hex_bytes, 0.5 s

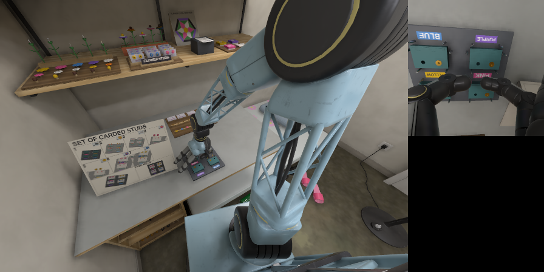R -31 658 441, -8 100 -4, -88 -9 -48, 14, tips 0 -20 158, 30 122 159, 0 17 160, -30 125 157. Base. Camera 1496, 0 72 69, 100 0 0

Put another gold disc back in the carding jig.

36A552805823806821E75800800800800800800800800800800800800800800800
